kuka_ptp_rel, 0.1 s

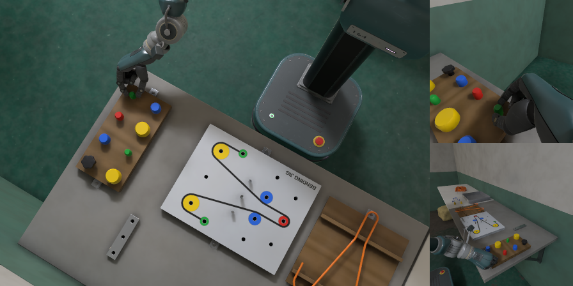R joints 63 98 -109 114 -13 -38 173, 429 -475 43, 63 26 -73, 39 -92 1, 7, tips 15 32 124, 15 64 125, 6 43 74, -10 40 66, -21 39 60. Torso joints 691. Base. Camera 622 -97 1184, -16 -9 -98, -50 87 0

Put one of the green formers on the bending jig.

GRIP(3.5)
SET_thumb({thumb_x 0.0, thumb_y -2.3, thumb_z 0.1})
SET_index({index_x 0.0, index_y 2.6, index_z 0.1})
